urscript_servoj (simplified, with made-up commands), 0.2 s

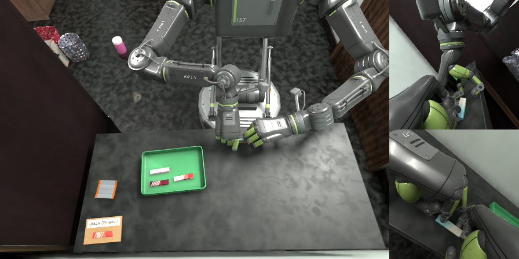R joints 75 31 -75 107 48 -87 68, 507 -69 777, -5 2 -100, 100 6 -5, 22, tips 17 21 106, 17 71 107, 6 44 74, -10 40 66, -21 39 59. L joints 62 34 -67 90 117 -35 -53, 518 -26 802, 14 -58 -80, -18 78 -60, 0, tips 21 -44 80, 18 -46 124, 6 -43 74, -10 -40 67, -22 -39 60. Torso joints 237. Base. Camera 843 -110 1512, -44 -11 -89, -7 99 -9
right: servoj([1.3042, 0.5393, -1.3048, 1.8725, 0.8381, -1.5214, 1.1915])
right: rq_move(198)
right: set_thumb([0.017, 0.021, 0.106])
right: set_index([0.017, 0.071, 0.107])
right: set_middle([0.006, 0.044, 0.074])
right: set_ring([-0.010, 0.040, 0.066])
right: set_little([-0.021, 0.039, 0.059])
left: servoj([1.0770, 0.5979, -1.1619, 1.5668, 2.0443, -0.6131, -0.9257])
left: rq_move(255)
left: set_thumb([0.021, -0.044, 0.080])
left: set_index([0.018, -0.046, 0.124])
left: set_middle([0.006, -0.043, 0.074])
left: set_ring([-0.010, -0.040, 0.067])
left: set_little([-0.022, -0.039, 0.060])
set_torso([0.237])
set_base([0.000, 0.000, 0.0000])

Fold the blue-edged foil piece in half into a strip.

right: servoj([1.2970, 0.5363, -1.3123, 1.8631, 0.8423, -1.5190, 1.1865])
right: rq_move(190)
right: set_thumb([0.016, 0.021, 0.107])
right: set_index([0.016, 0.078, 0.112])
right: set_ring([-0.010, 0.040, 0.065])
left: servoj([1.0745, 0.5857, -1.1561, 1.5446, 2.0491, -0.6230, -0.9394])
left: set_thumb([0.021, -0.045, 0.080])
left: set_index([0.017, -0.047, 0.124])
left: set_ring([-0.010, -0.040, 0.066])
